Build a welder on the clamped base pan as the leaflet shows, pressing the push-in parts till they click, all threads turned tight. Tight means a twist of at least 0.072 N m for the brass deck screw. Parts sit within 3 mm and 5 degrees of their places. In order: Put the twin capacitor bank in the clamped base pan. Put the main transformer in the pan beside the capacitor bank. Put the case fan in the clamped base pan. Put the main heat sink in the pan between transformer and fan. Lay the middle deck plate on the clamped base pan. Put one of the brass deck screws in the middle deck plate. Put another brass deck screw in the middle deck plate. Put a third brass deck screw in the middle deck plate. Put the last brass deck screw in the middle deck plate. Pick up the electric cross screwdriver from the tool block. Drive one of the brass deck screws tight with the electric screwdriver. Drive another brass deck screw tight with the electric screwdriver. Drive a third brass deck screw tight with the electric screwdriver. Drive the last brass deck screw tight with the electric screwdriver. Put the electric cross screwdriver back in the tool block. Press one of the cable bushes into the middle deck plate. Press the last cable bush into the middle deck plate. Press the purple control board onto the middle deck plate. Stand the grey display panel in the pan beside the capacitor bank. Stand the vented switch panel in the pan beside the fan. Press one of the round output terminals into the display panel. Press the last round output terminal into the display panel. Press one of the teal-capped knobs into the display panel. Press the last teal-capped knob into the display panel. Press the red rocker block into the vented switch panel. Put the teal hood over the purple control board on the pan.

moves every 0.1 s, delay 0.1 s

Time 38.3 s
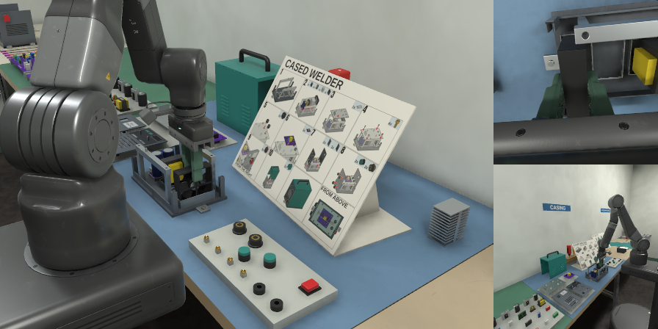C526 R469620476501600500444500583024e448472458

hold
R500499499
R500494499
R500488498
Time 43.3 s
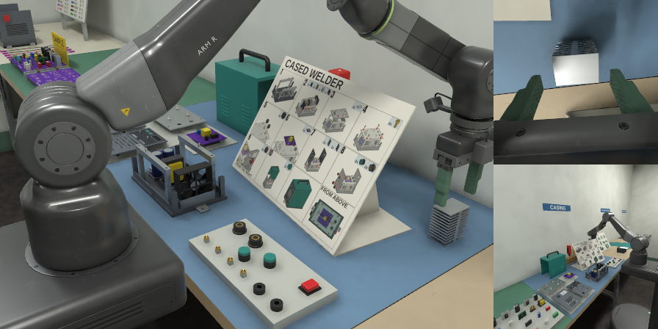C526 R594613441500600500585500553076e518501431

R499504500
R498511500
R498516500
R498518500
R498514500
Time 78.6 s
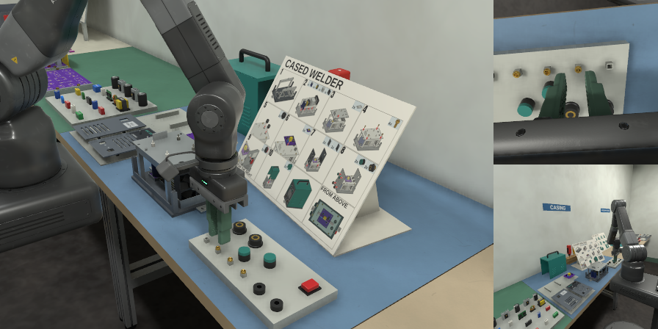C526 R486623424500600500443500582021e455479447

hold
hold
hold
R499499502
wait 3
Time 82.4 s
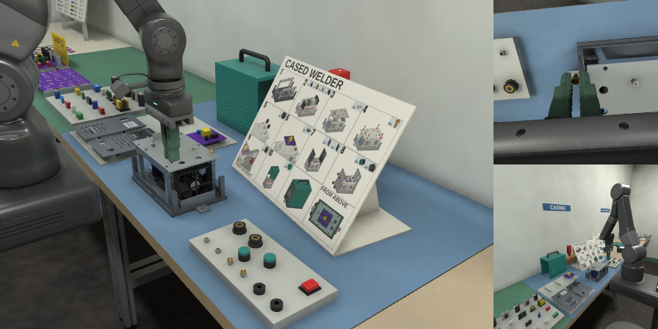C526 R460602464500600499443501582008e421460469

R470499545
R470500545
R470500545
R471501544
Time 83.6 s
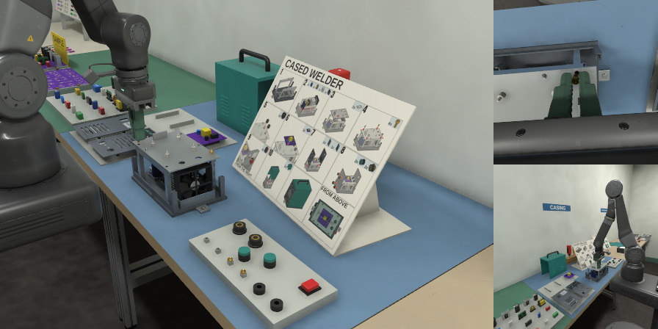C526 R437607499500600500443500582008e409461489

hold
hold
R500500499
hold
R500500499
R500500499
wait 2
R500501500
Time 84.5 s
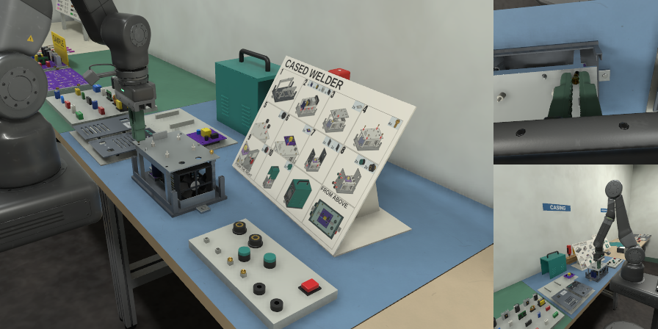C526 R437607499500600500443500582008e409461489

R499504500
R499506500
R499507500
R500506500
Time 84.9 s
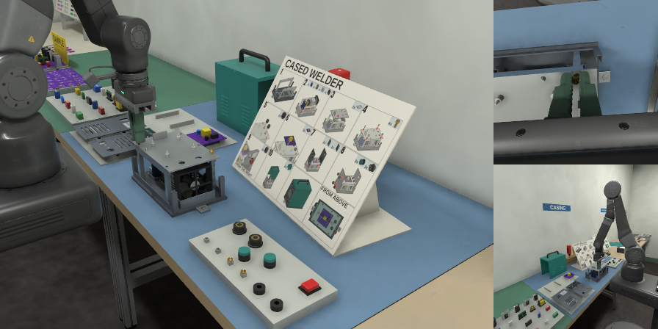C526 R437609499500600500443500582008e411462491

R500506500
hold
hold
R500503499
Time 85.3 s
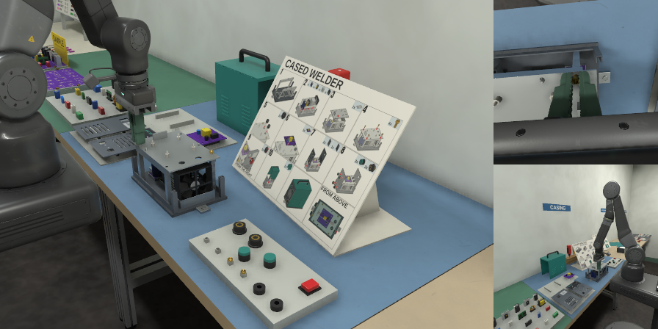C526 R437609499500600500443500582008e411462492

R500501499
hold
R501501500
R500501501
hold
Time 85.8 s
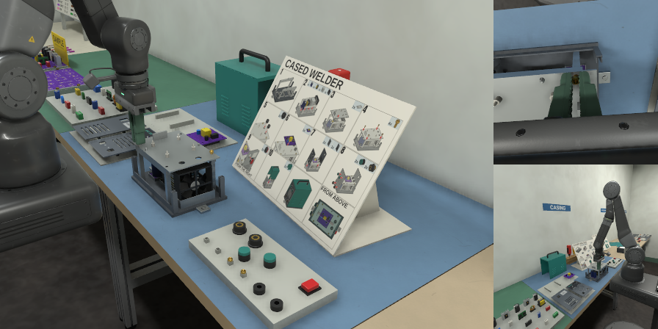C526 R437609499500600500443500582008e411462492

R499501500
hold
R499499498
hold
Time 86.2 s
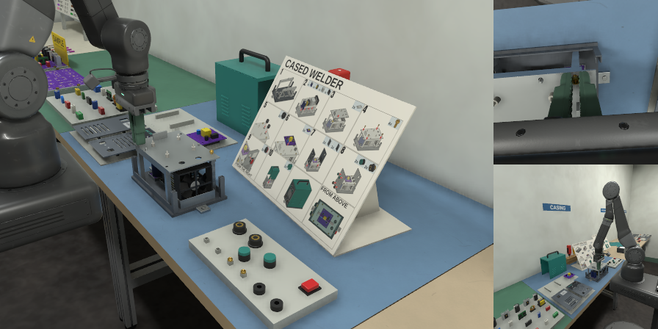C526 R437610500500600500443500582008e411462492

R500500498500500500500
hold
R500502499
R499504499
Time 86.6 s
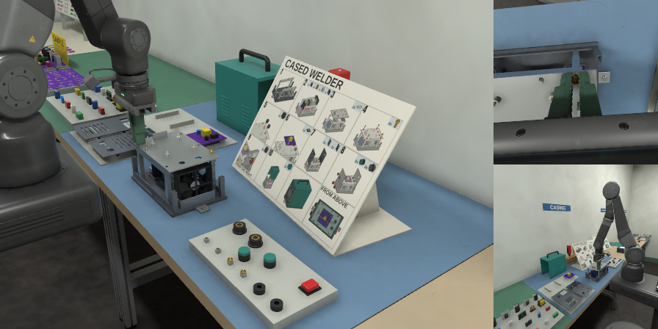C526 R437610500500600500443500582008e411462492

hold
hold
hold
R500500499500500500500
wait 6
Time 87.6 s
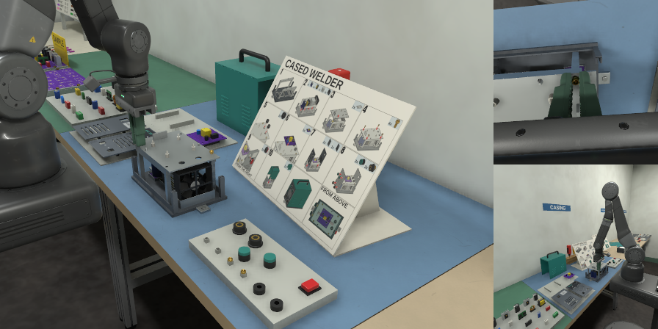C526 R437611500500600500443500582008e412463493

hold
R500500499500500500510
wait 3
R500499500
R500495500
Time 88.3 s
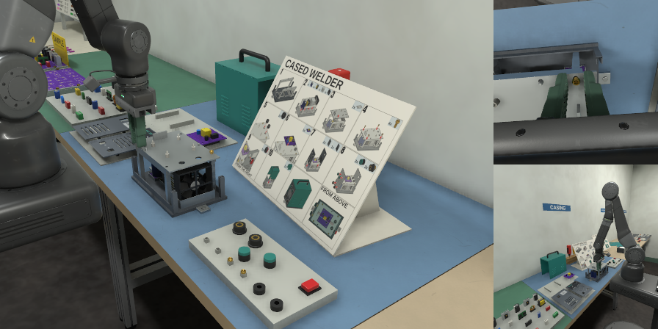C526 R437611499500600500443500582018e412463493

R500489498
R503483493
R508481487500500500503
R516486476
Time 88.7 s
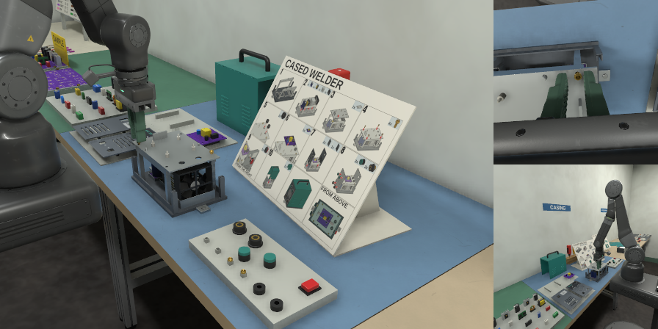C526 R437606498500600500443500582018e409460487

R522492466
R527497460
R529499457
R530500456
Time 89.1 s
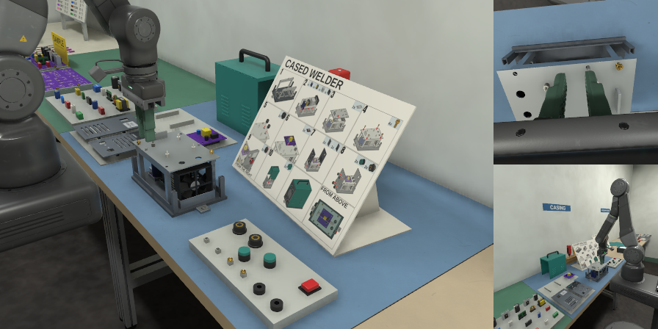C526 R446602485500600501443499582021e410458477

R530501455
R530501455
R529503456
R529507456
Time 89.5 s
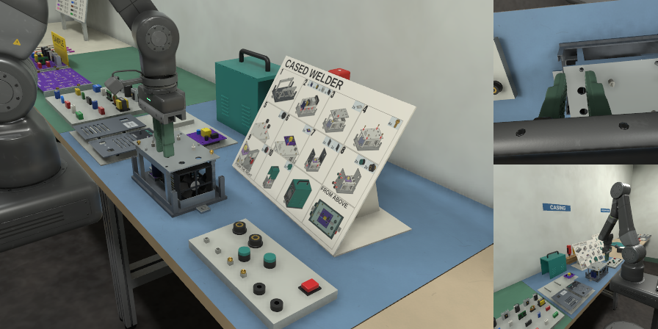C526 R459602466500600501443499582021e419460470

R529510457
R529513457
R528516457
R528517458
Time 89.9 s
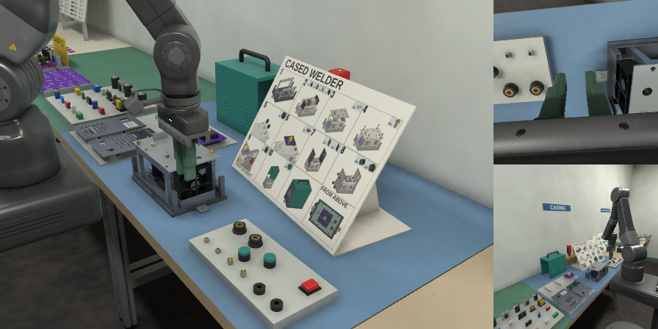C526 R471606447500600501443499582021e432464461

R528517458
R528517458
R527517460
R523518465
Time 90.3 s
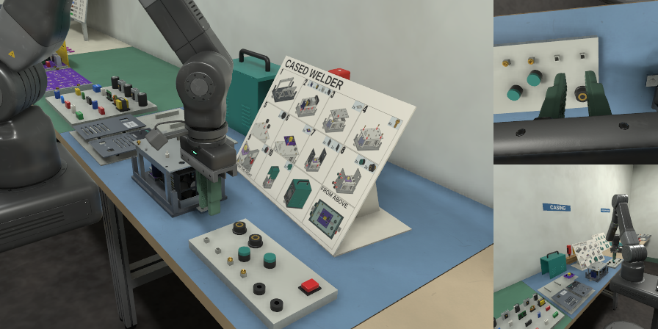C526 R483613429500600501443499582021e446472450

R517520473
R510517484
R505513494
R501506499
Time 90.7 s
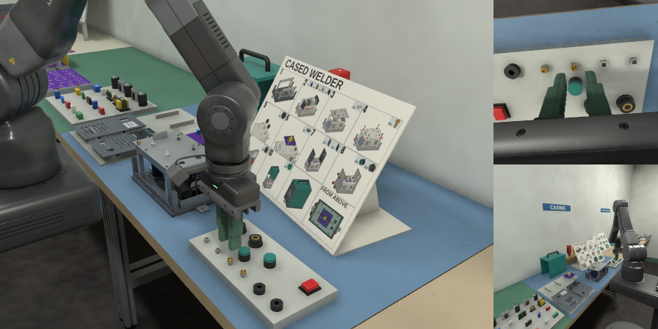C526 R491621417500600501443499582021e456481442

hold
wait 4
R499499501
hold
hold
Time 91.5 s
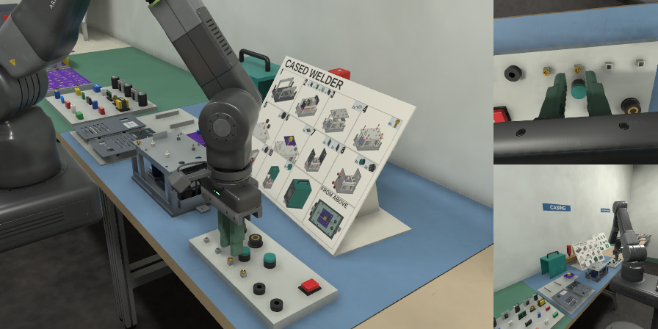C526 R491623416500600500443500582021e457482442

R499500501
R499503501
R499508501
R499512500
R499513500
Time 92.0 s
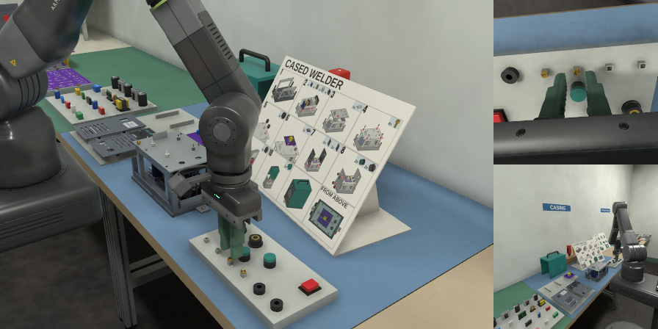C526 R491626417500600500443500582021e458483442

R499511501
R499507501
R498504501
R499501500
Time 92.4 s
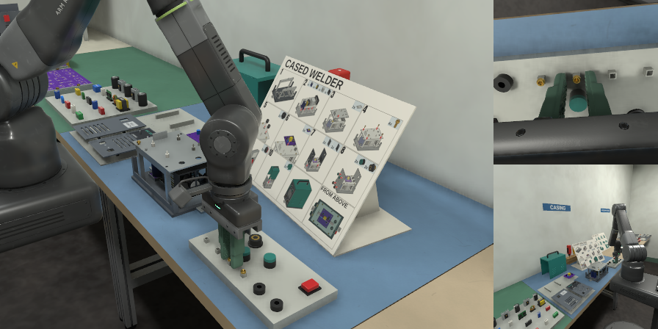C526 R491630417500600500443500582021e462486441

hold
R499499500500500500479
hold
hold
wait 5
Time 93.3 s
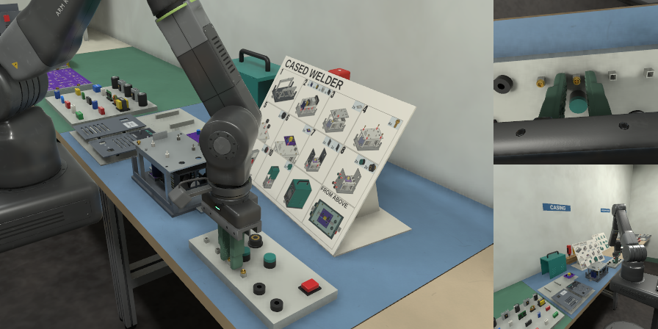C526 R491630417500600500443500582021e462487441

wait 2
R500498500
R500493500
R500485500
R500472500
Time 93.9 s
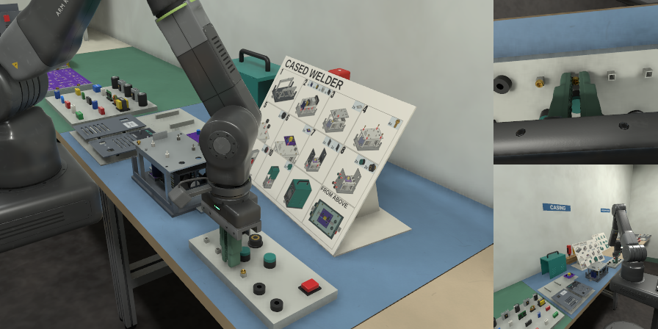C526 R491630417500600500443500582008e462487441

R498463502
R495465511
R492469521
R488474534
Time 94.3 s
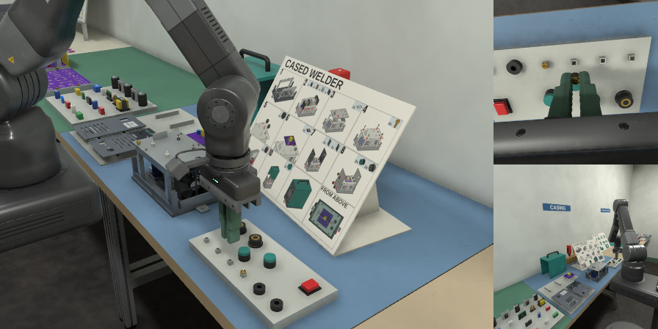C526 R491617419500600500443500582008e452477444

R485478544
R483480548
R482481549
R482481549
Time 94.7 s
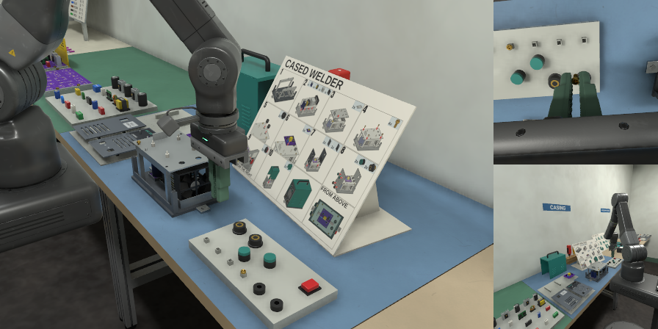C526 R485607436500600500443501582008e441469456

R482481550
R483482550
R483485550
R482492551
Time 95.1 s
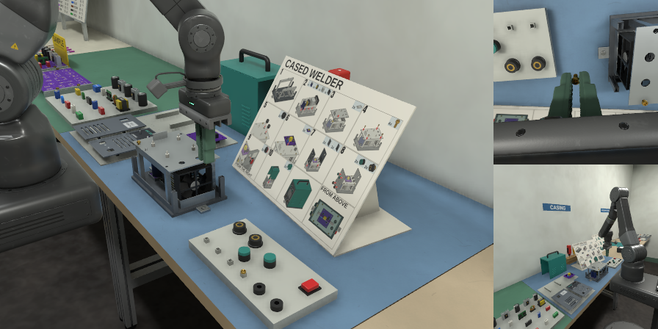C526 R478599457500600500443501582008e428463466

R482498552
R482502552
R482505552
R482507552
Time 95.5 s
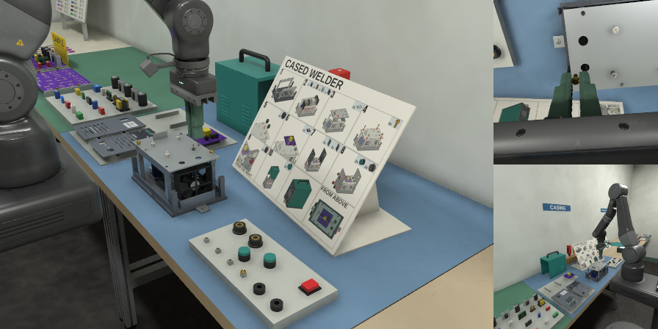C526 R471597479500600499443501582008e420461475

R482507552
R483507552
R484509549
R487513539
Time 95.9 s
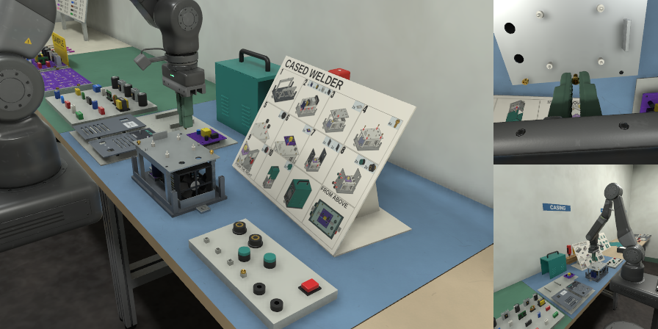C526 R463600502500600500443501582008e418462485

R491515528
R496514515
R498511505
R499506500
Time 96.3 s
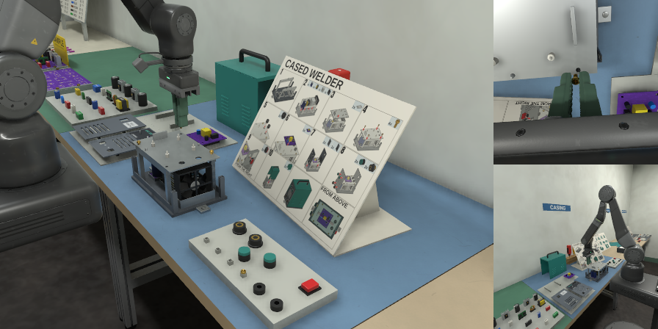C526 R459606515500600500443500582008e420466495

hold
R500500500
hold
hold
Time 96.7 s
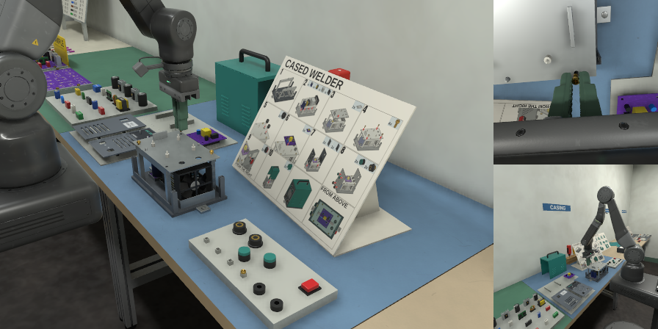C526 R459607515500600500443500582008e421466496

hold
R500500498
hold
hold
hold
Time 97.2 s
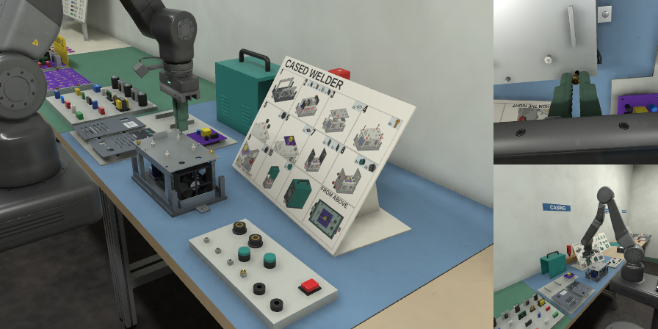C526 R459607515500600500443500582008e421467496

R499501500
R498503500
R498505500
R498506500
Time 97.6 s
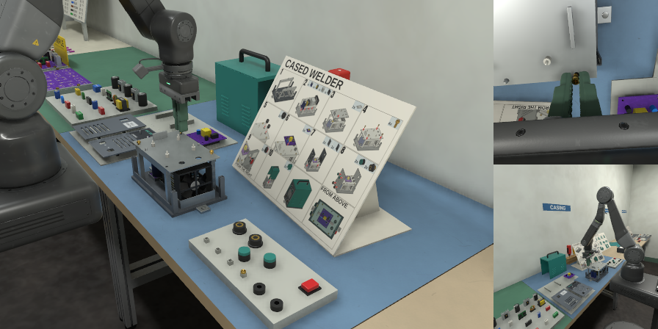C526 R459608515500600500443500582008e421467497

R499506499
R499505499
hold
hold
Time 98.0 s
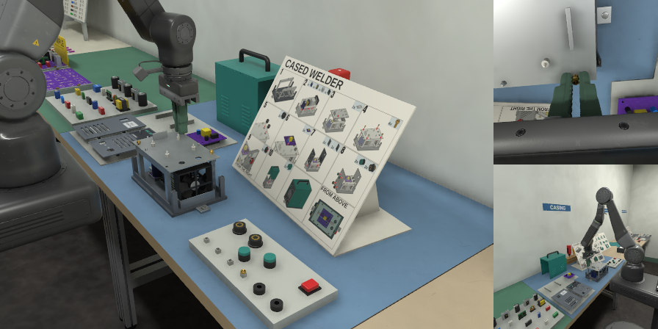C526 R459609515500600500443500582008e422468498

R500503499
R500501498
R500501499
hold
R499501500
hold
R498501500
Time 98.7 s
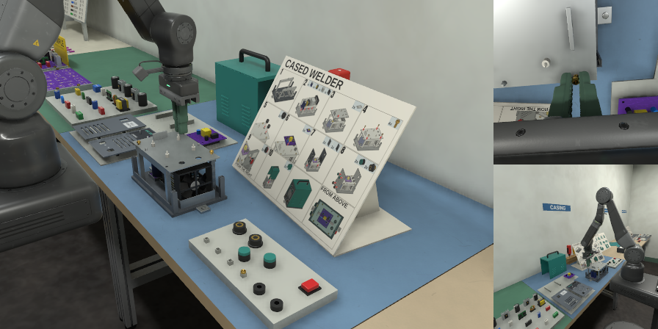C526 R459609515500600500443500582008e422468498

hold
R498501499
R499501498
R500501498
hold
R500503499
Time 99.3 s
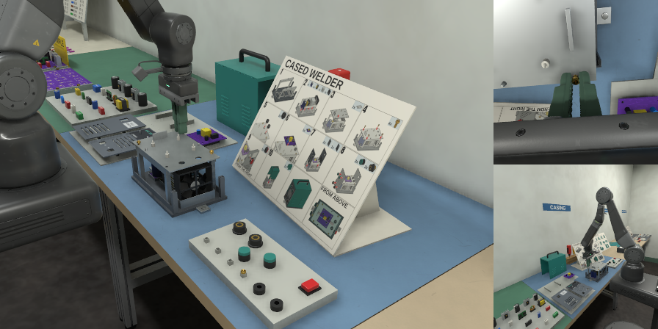C526 R459609515500600500443500582008e422468498

R500505499
hold
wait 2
R499502500
R499499499500500499500
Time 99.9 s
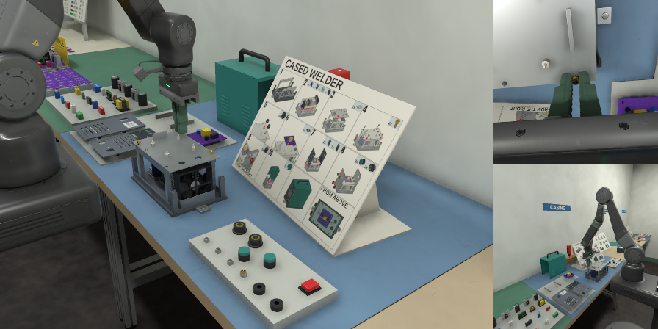C526 R459609515500600500443500582008e422468498

hold
hold
R500501500
R500502500
